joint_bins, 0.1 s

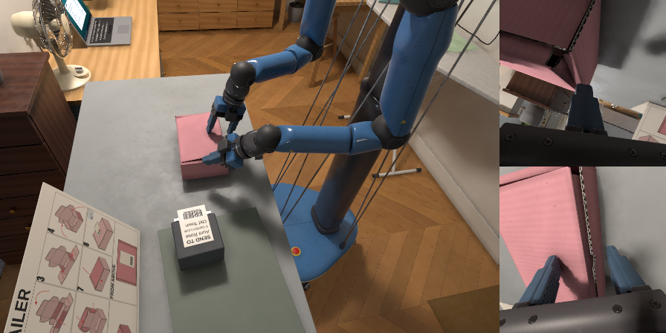R joints -33 -5 106 -9 -85 -61, 425 -38 92, 32 1 -95, -95 -5 -32, 64. L joints -12 -17 105 14 -38 -1, 480 97 97, 72 -31 -63, 21 95 -23, 0. Torso joints 830. Base. Camera 533 745 833, -18 -62 -76, -98 20 7

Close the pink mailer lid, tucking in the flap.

128 128 125 128 131 128 173 135 123 136 134 123 120 0 128 128 128 128
